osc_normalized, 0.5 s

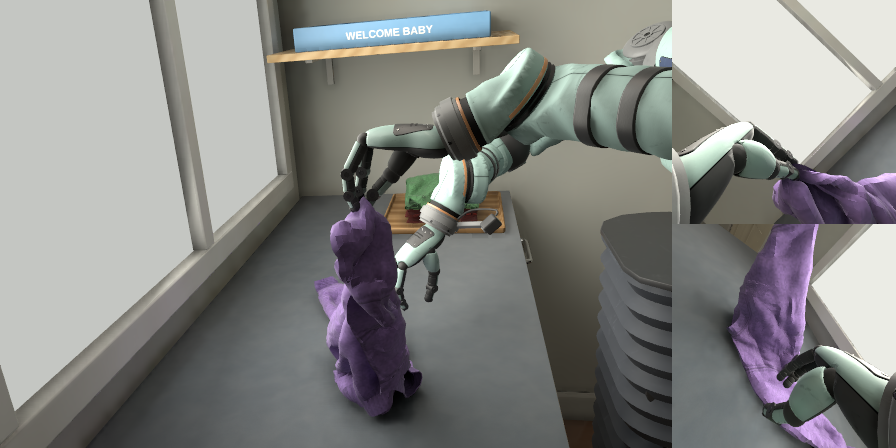R 487 100 862, 0 0 -100, 85 53 0, 32, tips 12 18 105, 18 62 105, 4 61 105. L 519 331 1098, 50 0 -87, -87 0 -50, 0, tips 12 -33 106, 19 -43 106, 4 -43 107. Base. Camera 406 958 1290, 21 -92 -32, -98 -20 -9

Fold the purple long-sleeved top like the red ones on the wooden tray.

[0.000, 0.000, 0.000, 0.000, 0.000, 0.000, 0.22, 0.000, 0.000, 0.000, 0.000, 0.000, 0.000, 0.000, 0.000, 0.000, 0.000, 0.000, 0.000, 0.000, 0.000, 0.000, 1.00, 0.000, 0.000, 0.000, 0.000, 0.000, 0.000, 0.000, 0.000, 0.000, 0.000, 0.000, 0.000]
